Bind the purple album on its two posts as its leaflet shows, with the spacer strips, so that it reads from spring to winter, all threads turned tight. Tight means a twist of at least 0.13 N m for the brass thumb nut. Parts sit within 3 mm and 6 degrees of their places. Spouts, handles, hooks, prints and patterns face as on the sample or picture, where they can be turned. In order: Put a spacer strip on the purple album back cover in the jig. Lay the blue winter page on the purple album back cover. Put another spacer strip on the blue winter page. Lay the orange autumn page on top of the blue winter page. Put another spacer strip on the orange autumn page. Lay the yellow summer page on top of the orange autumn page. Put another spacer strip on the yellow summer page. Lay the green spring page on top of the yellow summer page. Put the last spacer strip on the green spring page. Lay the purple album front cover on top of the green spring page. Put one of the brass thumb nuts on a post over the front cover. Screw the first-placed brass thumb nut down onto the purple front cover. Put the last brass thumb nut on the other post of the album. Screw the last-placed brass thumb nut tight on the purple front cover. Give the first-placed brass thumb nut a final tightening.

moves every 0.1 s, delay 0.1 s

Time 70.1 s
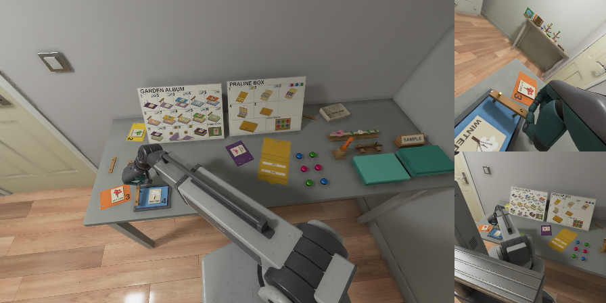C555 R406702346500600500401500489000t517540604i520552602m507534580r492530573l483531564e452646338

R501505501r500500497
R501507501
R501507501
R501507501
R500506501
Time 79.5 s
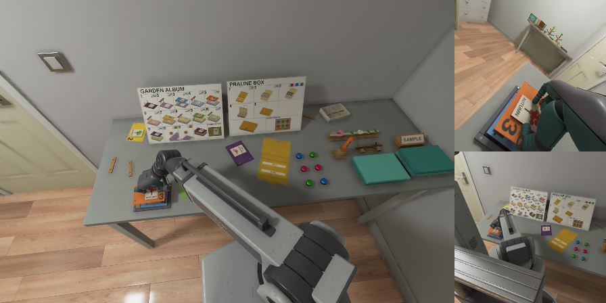C555 R423702337500600496401500488020t516520606i517578605m507533570r492529564l483531556e468645331

R500503501
R500503501
R501504501
R501503501
R501502501
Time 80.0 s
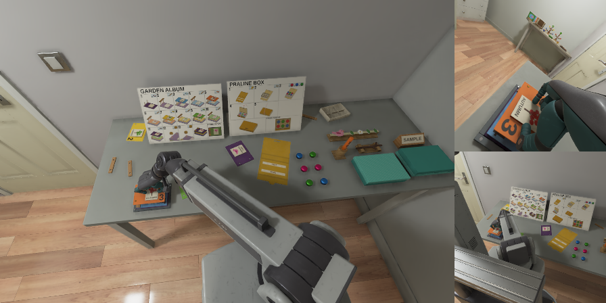C555 R423704337500600496401500489020t516520606i517578605m507533570r492529564l483531556e468646331

hold
hold
hold
R501500500500501500500
R502501500
hold
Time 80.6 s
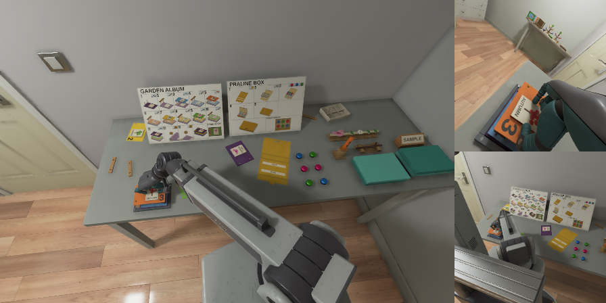C555 R424704337500600496401500490020t516520606i517578605m507533570r492529564l483531556e468647330

R501501502
R500501502
R499501501
R499501500
R500501500
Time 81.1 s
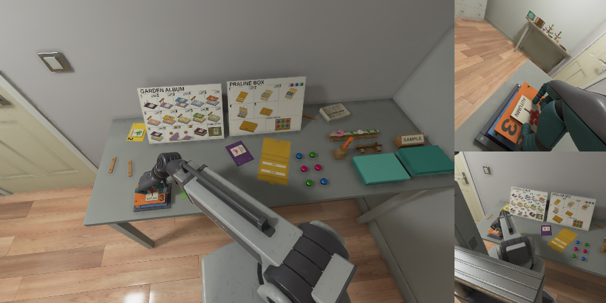C555 R423705337500600496401500490020t516520606i517578605m507533570r492529564l483531556e468647330

R501501500
R502500500
R502500501
R502500502
R501501502
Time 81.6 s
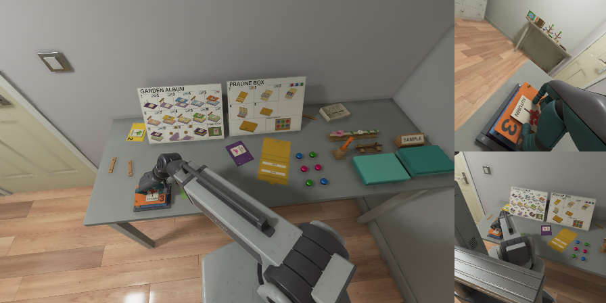C555 R424705337500600496401500490020t516520606i517578605m507533570r492529564l483531556e468648330

R500502502
R500506501
R500510501
R501512500
R501512500
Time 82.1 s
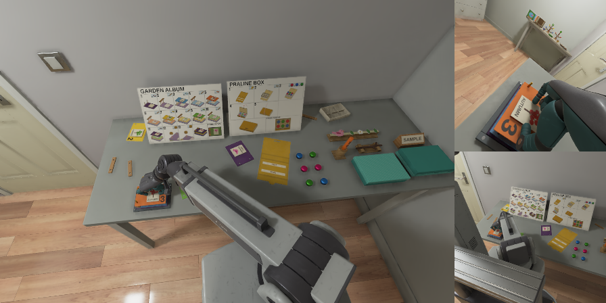C555 R423709337500600496401500490020t516520606i517578605m507533570r492529564l483531556e468651330

R501508501
hold
hold
hold
Rt500504499i500495499
Rt499500500i501500500r500500499
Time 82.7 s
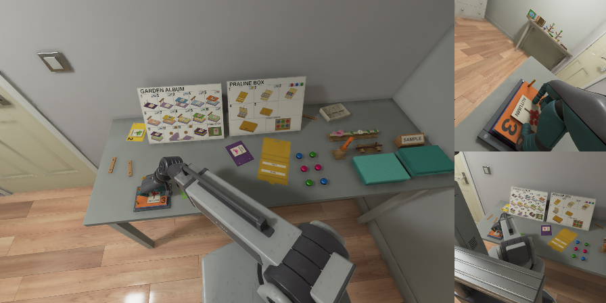C555 R423711337500600496401500490020t516520606i517578605m507533570r492529564l483531556e468653331

Rt500499500i500501500r500500499
Rr499500500
Rt500499501i499502501r499500500
Rt500498501r500500499
Rt499497501i499504504r501500500
Rt500498501
R500499501i500503503
Ri500501502
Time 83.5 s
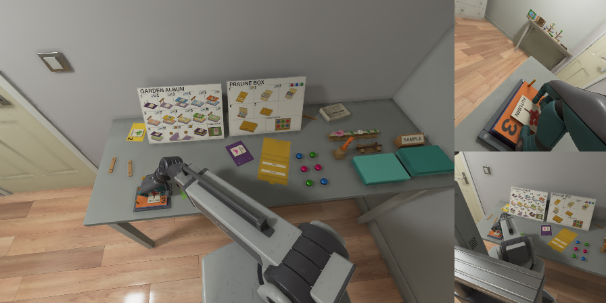C555 R423711337500600496401500490026t516516608i516583610m507533570r493529565l483531557e468653331

R501498501i500500501
Rt500498500i500498498m500501508r499500503l500500502
R501494501i500498497m500501511r499501509l500500508
R501488501m500502511l500500506
R502480501t500504498i500497497m500503510r499503509l499502511
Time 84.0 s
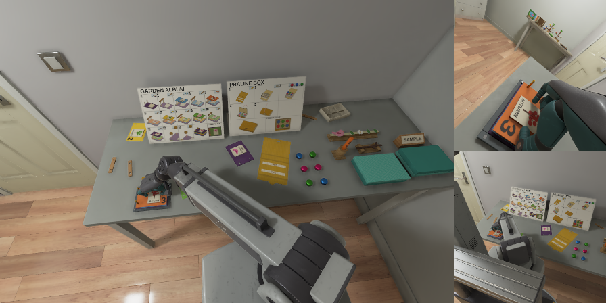C555 R423708337500600496401500490028t516515608i516581608m507534580r492529572l483530563e468650330

R504473502500500501500t501507497i501494498r499502506
R512474509502501502500t501510496i501492498
R525483521506503503500t501504498i501490499
R533492534509504503500t500504499i500495500
R534497543510504503500t500501500i500499500
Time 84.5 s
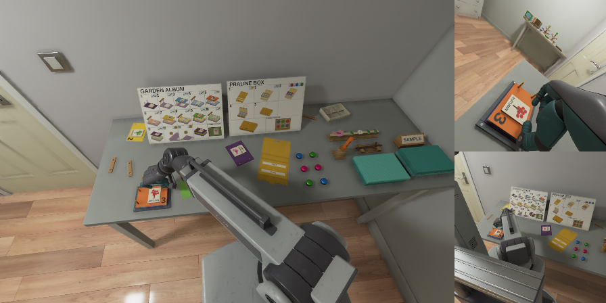C555 R433698347496600505400496494014t517524604i517570605m507536586r491531579l482532570e477642332

R533499547509503503500t500503499i500498499m500500499r500500498l501500500
R534500547509503504500t500499500i500498500m499500500r500500499l500500501
R536499546509503504500t500502500
R539499543509503503500t500502499i500497499l501500500
R542499541509503503500t500501500i500499500m500500501l501501501
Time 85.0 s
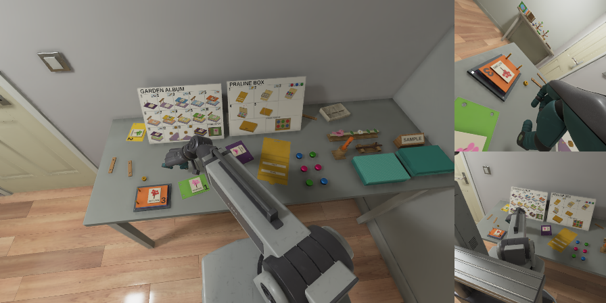C555 R449698368490598519400491497011t517526604i517568605m506536586r491532578l482532570e494644343

R544500539509504503500i500498500
R546500536508504503500t501500501i500501501
R548500533507503503500i500501500
R550499530507502503500
R552499527508503503500
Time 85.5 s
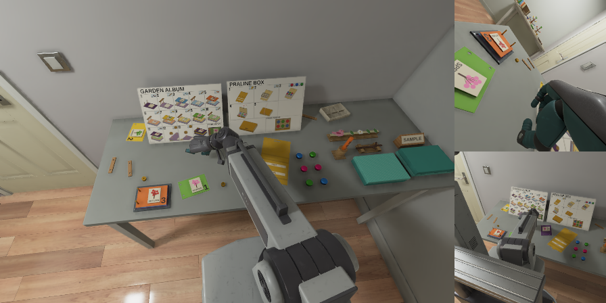C555 R475697388485593534401483501010t518527604i518569605m506536587r491532578l482532570e515646351

R554500523508503503500
R554500520507503503500
R555500517507503504500
R557500514507503504500
R558500510507502503500
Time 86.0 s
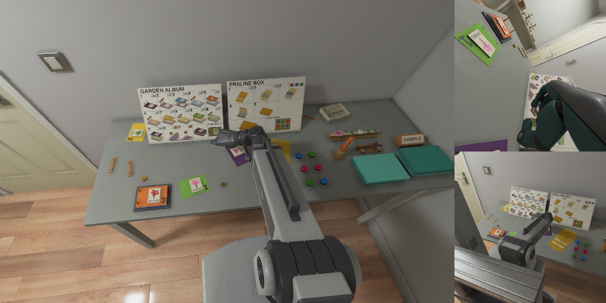C555 R504696397480586547403476503010t518527604i518569605m506536587r491532578l482532570e539650353

R557500506507502503500
R557500503507503504500
R558500500507504504500
R546500499505504503500
R523501499
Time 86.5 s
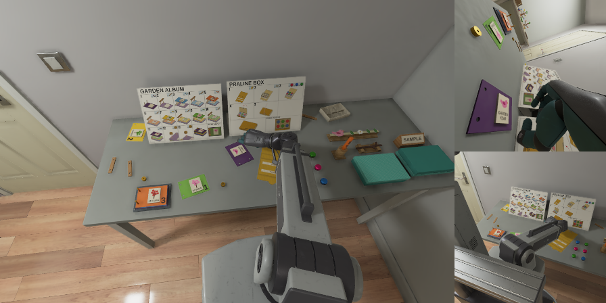C555 R529696398477578558405469505010t518527604i518569605m506536587r491532578l482532570e562654349

hold
hold
hold
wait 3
R499501501
hold
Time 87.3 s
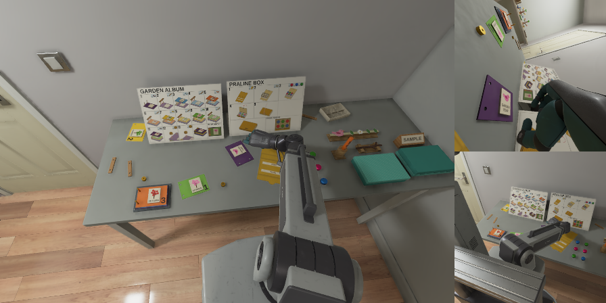C555 R530696398478578558405469506010t518527604i518569605m506536587r491532578l482532570e563654349

hold
hold
R524499499502503502500
R547499497503507504500
R558499496503511505500
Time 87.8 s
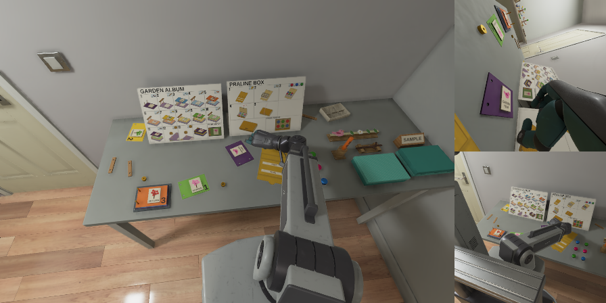C555 R539696397478576561406466509010t518527604i518569605m506536587r491532578l482532570e570655346

R557498498502513504500
R557497499501516504500
R557497500499518504500
R557497501499520505500
R556498502499522505500
